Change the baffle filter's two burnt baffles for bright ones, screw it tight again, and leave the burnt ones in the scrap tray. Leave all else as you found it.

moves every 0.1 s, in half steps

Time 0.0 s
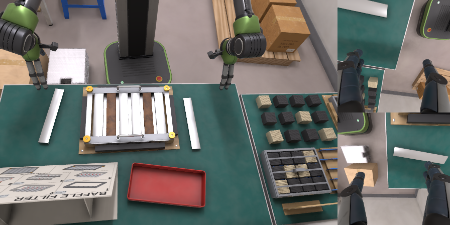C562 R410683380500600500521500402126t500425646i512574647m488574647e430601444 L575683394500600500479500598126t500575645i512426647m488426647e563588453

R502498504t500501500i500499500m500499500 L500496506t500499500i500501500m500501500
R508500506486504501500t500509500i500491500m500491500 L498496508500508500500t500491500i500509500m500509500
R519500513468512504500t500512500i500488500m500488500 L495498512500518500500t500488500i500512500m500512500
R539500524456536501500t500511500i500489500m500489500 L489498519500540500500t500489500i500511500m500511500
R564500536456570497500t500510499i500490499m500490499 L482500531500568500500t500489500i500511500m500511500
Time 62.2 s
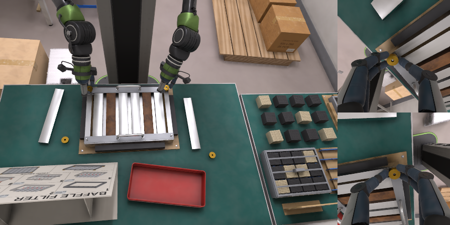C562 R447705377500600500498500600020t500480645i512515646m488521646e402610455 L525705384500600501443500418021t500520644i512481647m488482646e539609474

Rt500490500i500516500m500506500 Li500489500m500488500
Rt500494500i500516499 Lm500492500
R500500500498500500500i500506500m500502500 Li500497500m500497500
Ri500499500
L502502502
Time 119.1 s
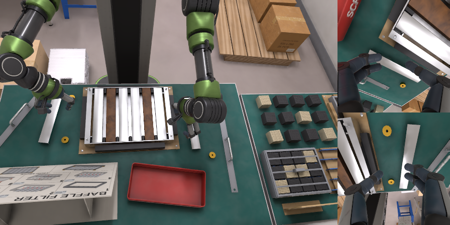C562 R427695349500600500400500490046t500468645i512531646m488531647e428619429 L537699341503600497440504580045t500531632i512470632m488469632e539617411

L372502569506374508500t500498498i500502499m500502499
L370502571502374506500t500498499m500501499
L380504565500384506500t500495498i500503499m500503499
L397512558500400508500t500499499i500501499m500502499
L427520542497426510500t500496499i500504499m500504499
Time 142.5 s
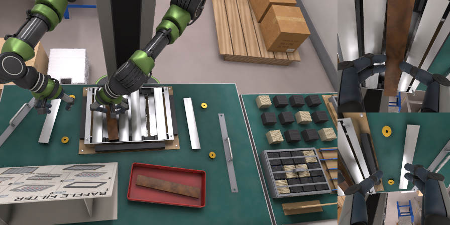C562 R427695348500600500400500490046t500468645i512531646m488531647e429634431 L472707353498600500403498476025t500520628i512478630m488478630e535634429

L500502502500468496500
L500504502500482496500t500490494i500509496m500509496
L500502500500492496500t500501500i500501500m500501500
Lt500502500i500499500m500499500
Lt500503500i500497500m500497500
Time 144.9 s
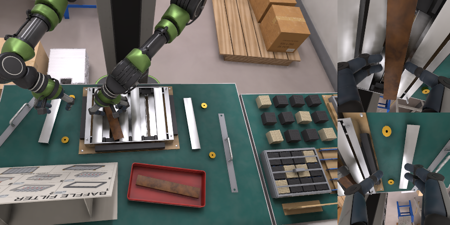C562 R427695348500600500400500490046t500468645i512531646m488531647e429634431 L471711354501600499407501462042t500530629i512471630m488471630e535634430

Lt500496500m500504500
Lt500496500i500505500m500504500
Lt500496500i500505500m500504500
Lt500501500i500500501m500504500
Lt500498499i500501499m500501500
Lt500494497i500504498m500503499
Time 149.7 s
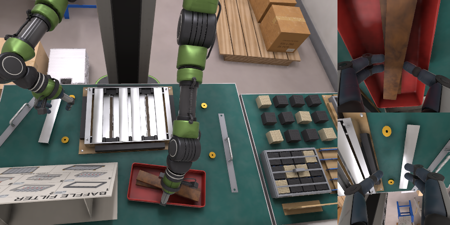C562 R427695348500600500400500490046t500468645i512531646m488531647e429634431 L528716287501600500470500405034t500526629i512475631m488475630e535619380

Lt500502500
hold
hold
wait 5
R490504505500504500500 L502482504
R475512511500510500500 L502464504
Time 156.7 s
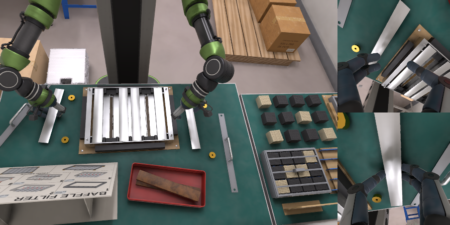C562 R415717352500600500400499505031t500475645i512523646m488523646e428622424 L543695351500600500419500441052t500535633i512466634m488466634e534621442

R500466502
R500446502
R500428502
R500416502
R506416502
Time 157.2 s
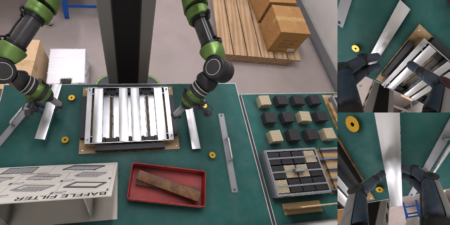C562 R415706352499600500400499505031t500475645i512523646m488523646e430622429 L543695351500600500419500441052t500535633i512466634m488466634e534621442

R524434501
R550458503500496498500
R584480503500494498500
R614494503500492500500
R634500506500490500500
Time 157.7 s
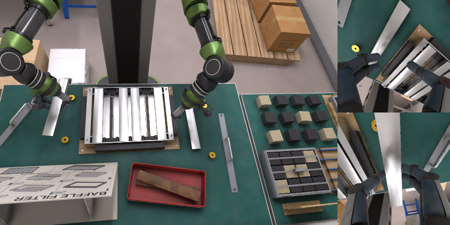C562 R426697352499600500400499502031t500475645i512523646m488523646e430621434 L543695351500600500419500441052t500535633i512466634m488466634e534621442

R644502506500488500500
R648504506500488498500
R648506506500488498500
R646508504500490496500
R638510504498490496500
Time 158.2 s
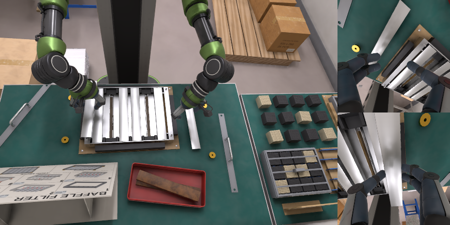C562 R456699353498600501400498494031t500475645i512523646m488523646e424621434 L543695351500600500419500441052t500535633i512466634m488466634e534621442

R610518504498492496500
R578526504500494498500
R544528503
R522526501
hold
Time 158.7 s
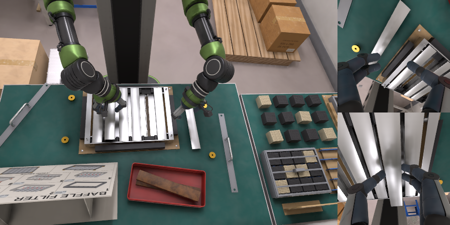C562 R471703353499600501400499490031t500475645i512523646m488523646e424622428 L543695351500600500419500441052t500535633i512466634m488466634e534621442

R502508502
hold
hold
hold
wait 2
R500500500498500500500 L510506505500518500500t500499500
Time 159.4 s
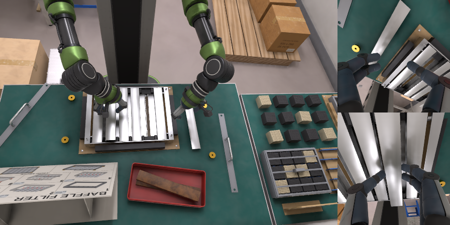C562 R472705353499600501400500490031t500475645i512523646m488523646e424622428 L543695351500600500419500442052t500535633i512466634m488466634e534621442

R498502500496498500500 L524516507500538500500t500495499i500503499m500503499
R498504502494498502500 L541532510500564500500t500499500i500501500m500501500
R498506502492498502500 L553546511500578500500t500496498i500503499m500503499
R498506502492500502500 L545560511500568502500t500494498i500505499m500505499
R498506504 L530568508502546502500t500491497i500506498m500506498
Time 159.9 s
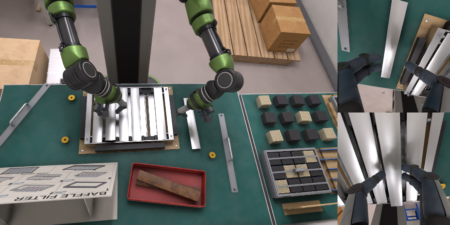C562 R471706353499600496401498489031t500475645i512523646m488523646e424622429 L551704352500600500402500480043t500530631i512470633m488470633e536622433

R498506506496500500500 L514562507502524500500t500501498i500500497m500500497
R498504508498500500500 L506548504t500504499i500498498m500498498
R498504508502500500500 L502528504
R498504506504500500500
R500506502506500500500
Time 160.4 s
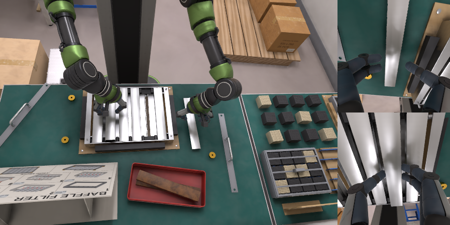C562 R471707354499600497401498489031t500475645i512523646m488523646e423622430 L552712353500600501401500487046t500532629i512469631m488469631e538622428

R500506500t500512497i500489497m500489497
R500506500504500500500
R500504498
hold
hold
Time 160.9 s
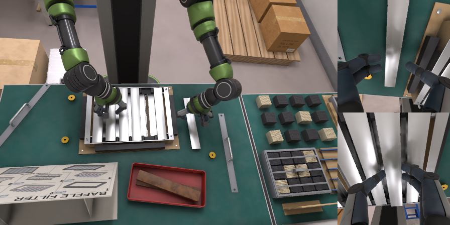C562 R471708354499600499401498489031t500475645i512523646m488523646e424622428 L552712353500600501401500487046t500532629i512469631m488469631e538622428

R500500502
hold
hold
hold
hold
L498500500
hold
hold
L500500500
hold
hold
hold
hold
L500498502
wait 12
Rt500511498
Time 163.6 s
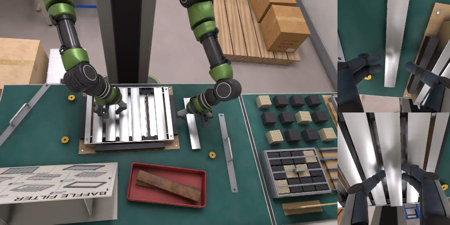C562 R471708354499600499401498489031t500475645i512523646m488523646e424622428 L552712353500600501401500487046t500532629i512469631m488469631e538622428

Rt500505499i500495499m500495499
Rt500499500i500501500m500501500
Rt500498500i500502500m500502500
Rt500497500i500503500m500503500
Rt500496500i500503500m500504500
Ri500503500
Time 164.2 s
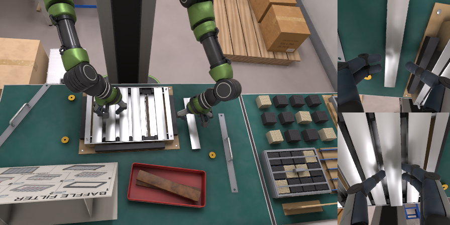C562 R471708354498600499401498489034t500474645i512525646m488525646e424622428 L552712353500600501401500487046t500532629i512469631m488469631e538622428

Rt500495500i500503500
Ri500504500m500504500
Rt500494500
Rt500494501i500505501m500505501
Rt500493501i500505501m500505501
Rm500506501
Rt500493501i500505501
Rt500492502i500505501m500506501
Ri500506501
Rt500491502m500506501
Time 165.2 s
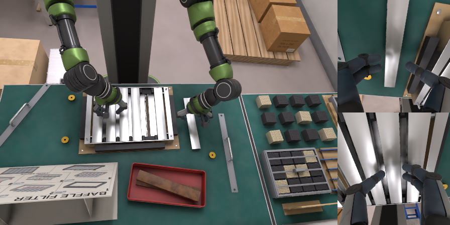C562 R471708354499600499401498489037t500472645i512526646m488526646e424622428 L552712353500600501401500487046t500532629i512469631m488469631e538622428

R500500502 L500502502
R500488502i500506501m500507501 L502510502
R500472502t500491501i500506501 L502522502
R500448502t500492501m500505501 L504536500498502502500
R500432502500496500500t500490500i500504500m500505500 L504544500
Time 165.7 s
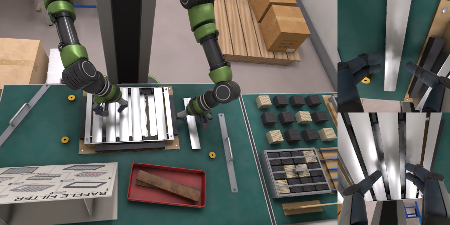C562 R471703353499600499401498489052t500464646i512532647m488533647e424622429 L553716352500600500401500487046t500532629i512469631m488469631e539622426

R496436500500484500500t500499500m500502500 L504538502
R490454495502466500500t500502500i500502500 L502528502t500495500i500505500m500505500
R483474489502440500500 L500514502
R477488485502418500500 Lt500495500i500505500m500505500
R473496480502402500500 Lt500495500i500505500m500505500
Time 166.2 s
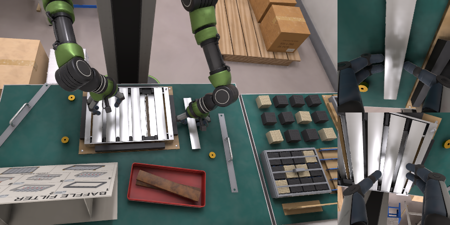C562 R468695352499600499410498456053t500464646i512534647m488535647e425622426 L553721352499600500401499488036t500527629i512473631m488474631e540622423

R473498480502394500500 Lt500495500i500505500m500505500
R471498480502392500500 Lt500495500i500505500m500505500
R471498480498392502500 Lt500499499i500501499m500501499
R471498482486396501500 Lt500495497i500503498m500503498
R471498484474398501500 Lt500492496i500506497m500505497
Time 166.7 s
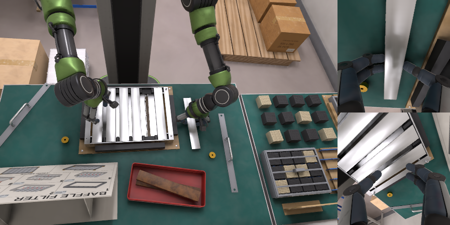C562 R462695347501600494464495407053t500464646i512534647m488535647e429622414 L553721352499600500401499488032t500525629i512476631m488476630e540622423

R471498486468396502500 Lt500491496m500506497
R471498486470390504500 Lm500506498
R471500484477382509500 L500496502i500506498
R471500482487378515500 L500490502
R471500480499378520500 L500478500
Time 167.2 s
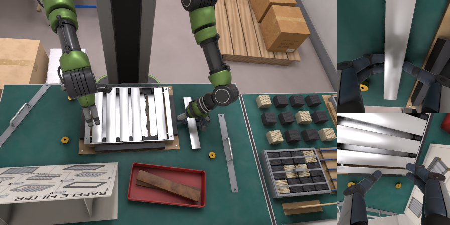C562 R457695343508598481542479412053t500464646i512534647m488535647e428622418 L553720353499600500401499488031t500524628i512476630m488476630e540622423

R473498478511382523500 L500464500
R473498478523390525500 L500442500
R473498478529396526500 L498424502
R471498478523396521500 L498416504
R471498480513394515500 L492418504
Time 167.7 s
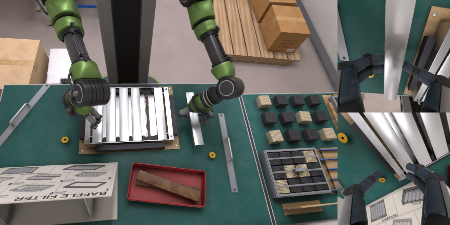C562 R451695338501600499594498465053t500464646i512534647m488535647e432621410 L553707352500600500401500488031t500524628i512476630m488476630e538622429

R469498482506392508500 L470438506
R469498484502390504500 L442462507
R469498482500390502500 L405484511500502500500
R469498482500390500500 L377496511
R469498480498390500500 L359502516
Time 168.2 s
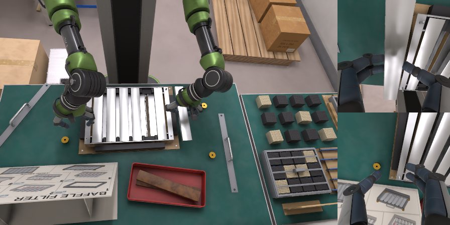C562 R445695334499600501592500540053t500464646i512534647m488535647e429622417 L537701354500600500401500488031t500524628i512476630m488476630e535622436

R471498480498390500500 L353506516500502500500
R471498482498392500500 L355508518
R473498482496398498500 L363510516498502502500
R477498485496414498500 L391520514
R483498489496436498500 L423528510
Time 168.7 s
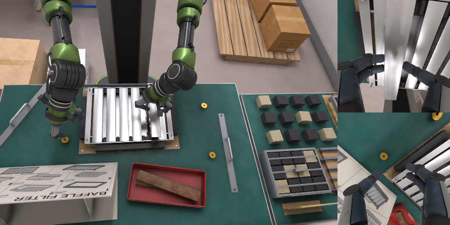C562 R440695330499600501544499590053t500464646i512534647m488535647e425622427 L511704356501600500401501490031t500524628i512476630m488476630e537622440

R490498493496462500500 L458532506500502502500
L480528503
hold
R500498502
hold
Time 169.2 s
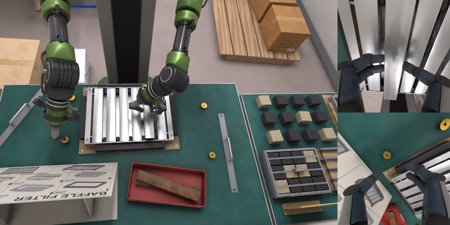C562 R439695330499600500533501594053t500464646i512534647m488535647e425622429 L507708357500600500400500490031t500524628i512476630m488476630e538622438

hold
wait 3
L500500500
L502502500498500500500
L502504502494498500500
L502506502492498500500
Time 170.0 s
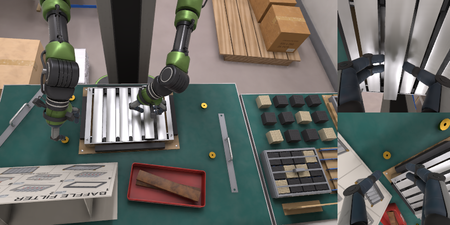C562 R439695330499600500533501594053t500464646i512534647m488535647e425622429 L507709356500600499400500490031t500524628i512476630m488476630e538622438

L500506502
L500506504494500500500
L500506506
L500504508
L500504508502500500500
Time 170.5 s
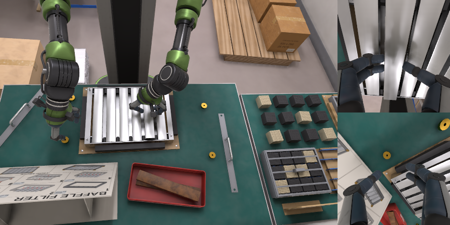C562 R439695330499600500533501594053t500464646i512534647m488535647e425622429 L507710357501600495401500490031t500524628i512476630m488476630e538622440

L500504506504500500500
L500506504506500500500
L500506502506500500500
L500506500
L500506500504500500500
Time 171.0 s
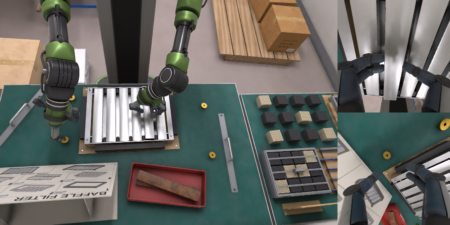C562 R439695330499600500533501594053t500464646i512534647m488535647e425622429 L507712357500600499401500490031t500524628i512476630m488476630e538622438

hold
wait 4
Lt500496499i500503499m500503499
Lt500499500i500501500m500501500
Lt500502500i500498500m500498500
Lt500503500i500497500m500497500
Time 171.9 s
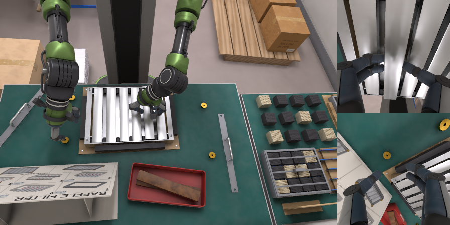C562 R439695330499600500533501594053t500464646i512534647m488535647e425622429 L507712357500600500401500490032t500525628i512475630m488475630e538622437

Lt500504500i500496500m500496500
hold
Lt500504501i500496501m500496501
Lt500505501
Li500496501m500496501
L502504502t500505501
Lt500505502i500496502
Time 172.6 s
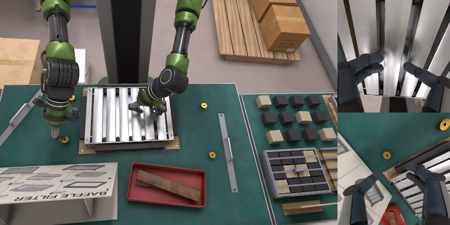C562 R439695330499600500533501594053t500464646i512534647m488535647e425622429 L507712357500600500401500490038t500528627i512472630m488472630e538622437

Lt500505502m500496502
Li500496502
hold
L502504502t500505503
L502494502i500496502
L502480502m500496502
L500458502t500505502
L500438502t500502501i500499500m500500499
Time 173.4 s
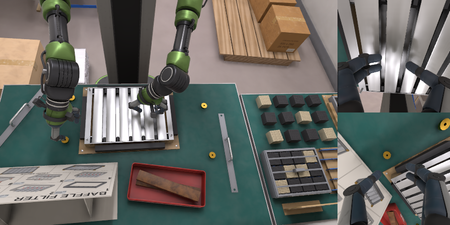C562 R439695330499600500533501594053t500464646i512534647m488535647e425622429 L507708357500600500401500490047t500533630i512469632m488469632e538622438

L500436502t500498499i500502499m500502499
L500446504
hold
L500484502
hold
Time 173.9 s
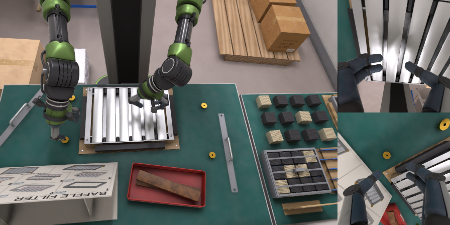C562 R439695330499600500533501594053t500464646i512534647m488535647e425622429 L507700357500600500401500490043t500531629i512471631m488470631e538622441

hold
L500498502
hold
Lt500502503i500498502m500499502
Lt500512511i500489510m500489510
Lt500528517i500473516m500473516
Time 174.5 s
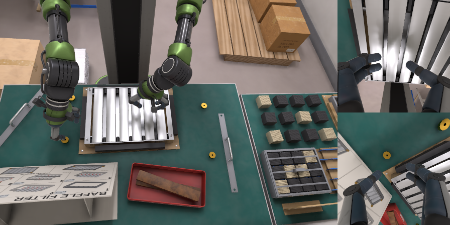C562 R439695330499600500533501594053t500464646i512534647m488535647e425622429 L507699357500600500401500490049t500534633i512468634m488468634e538622442

Lt500537514i500466514m500466514
Lt500532506i500471507m500471507
hold
Lt500508499i500490499m500489499
hold
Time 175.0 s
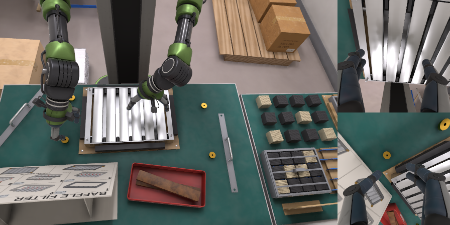C562 R439695330499600500533501594053t500464646i512534647m488535647e425622429 L507699357500600500401500490126t500574646i512428647m488428647e538622442

hold
L515498491500514502500t500491500i500509500m500510500
L531498478500532502500t500488500i500512500m500512500
L559496457500558500500i500511500m500512500
L581496443500582498500t500490499i500510499m500511499
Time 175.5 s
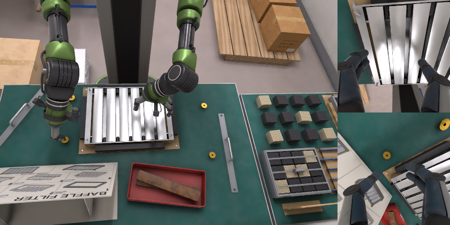C562 R439695330499600500533501594053t500464646i512534647m488535647e425622429 L513699353500600499401500510108t500563646i512439647m488439647e537622437

L600494430500600498500t500490500i500511500m500511500
L609494424500610500500t500489500i500511500m500512500
L613492422498612498500t500489500i500512500m500512500
L615490422494612496500t500489500i500512500m500512500
L615490424488612491500t500489500i500511500m500512500
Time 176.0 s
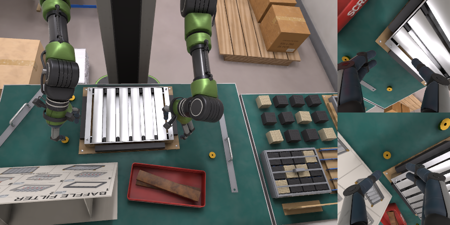C562 R439695330499600500533501594053t500464646i512534647m488535647e425622429 L535699337500600496435503576074t500547646i512456647m488456647e538620411

L612490428487614489500t500489500i500512500m500512500
L610492436495616490500t500489500i500512500m500512500
L607494448506618492500t500488500i500512500m500512500
L604496466516618493500t500488500i500512500m500512500
L601498482518618495500t500488500i500512500m500512500
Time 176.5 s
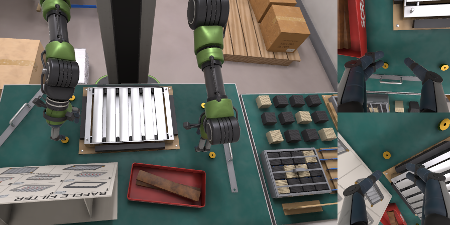C562 R439695330499600500533501594053t500464646i512534647m488535647e425622429 L557698326499600495510505599041t500530646i512472647m488473647e543613393

L599500494512616495500t500497500i500501500m500501500
L596500501506616494500t500494498i500504499m500504499
L596502503502616496500t500496500i500504500m500503500
L598502504500616496500t500496499i500504499m500504499
L596502503500616496500t500493498i500506498m500506498
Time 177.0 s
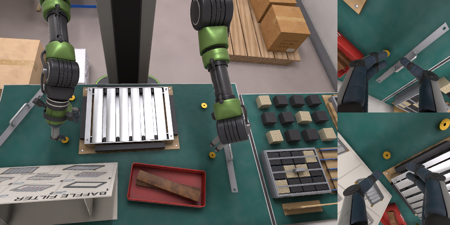C562 R439695330499600500533501594053t500464646i512534647m488535647e425622429 L577699325498600500578502562027t500523645i512479646m488479646e545613393

L594506503500612496500t500498500i500502500m500502500
L578516502500594496500t500497500i500502500m500502500
L560528501498572496500t500494498i500505499m500504499
L536534502498544496500t500499500i500501500m500500501
L516532501t500502501i500499501m500499501
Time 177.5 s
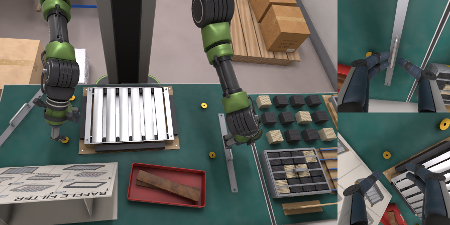C562 R439695330499600500533501594053t500464646i512534647m488535647e425622429 L590703325499600501599500513018t500517644i512483645m488482646e547616399

L504522500
hold
Lm500499500
hold
hold
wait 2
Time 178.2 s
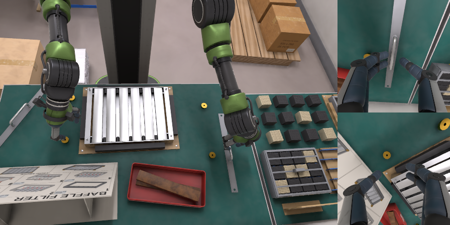C562 R439695330499600500533501594053t500464646i512534647m488535647e425622429 L590705325500600500599500511023t500521645i512481647m488480646e548615399

L498506500498502500500
L498514500498504500500
L496526498498508500500
L496532498500508500500
L496530500500506500500
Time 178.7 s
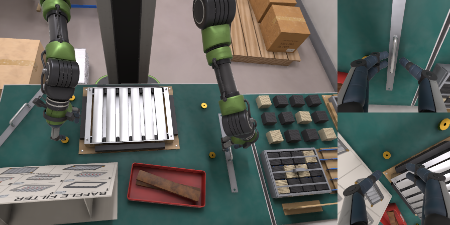C562 R439695330499600500533501594053t500464646i512534647m488535647e425622429 L590710325500600500600500507023t500521645i512481647m488480646e548615397

L496522500t500496500i500504500m500504500
Lt500495500i500505500m500505500
Li500505500
Lt500495500i500505500m500505500
Lt500495500i500505500m500505500
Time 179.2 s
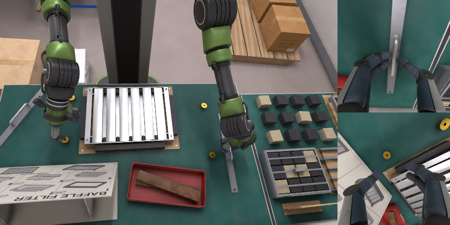C562 R439695330499600500533501594053t500464646i512534647m488535647e425622429 L590712324500600500600500506012t500515645i512486647m488486647e548614395

Lt500495500i500505500m500505500
Lt500495500i500505500m500505500
Lt500501500i500506500m500505500
Lt500499499i500502499m500501499
Lt500494497i500504497m500503498
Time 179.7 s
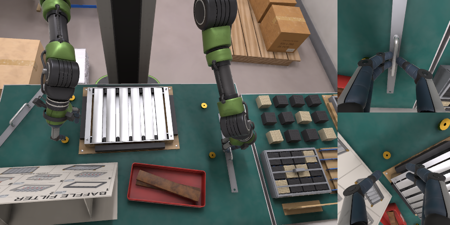C562 R439695330499600500533501594053t500464646i512534647m488535647e425622429 L589712324500600500600500506006t500513646i512490647m488490647e548614395

Lt500489496i500506497m500505497
Lt500488495i500508496m500507497
Lm500508497
L500494502i500509496
L500492502t500491496
L500484502
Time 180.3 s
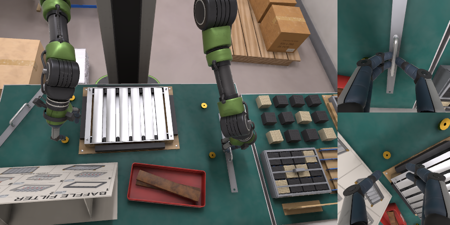C562 R439695330499600500533501594053t500464646i512534647m488535647e425622429 L590712324500600500600500506004t500511645i512490646m488490646e548614396

L498474502
L500456502
L498438500
L498422502
L496414502500502500500
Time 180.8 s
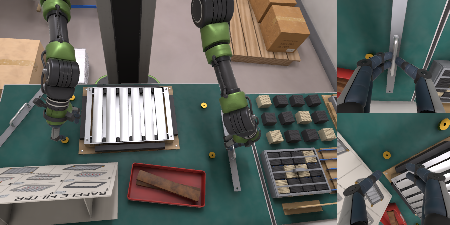C562 R439695330499600500533501594053t500464646i512534647m488535647e425622429 L590703324500600500600500506004t500511645i512490646m488490646e547616400

L480424503500510500500
L456444503500520500500
L417468507500536500500
L383484507500552500500
L359494510500562500500
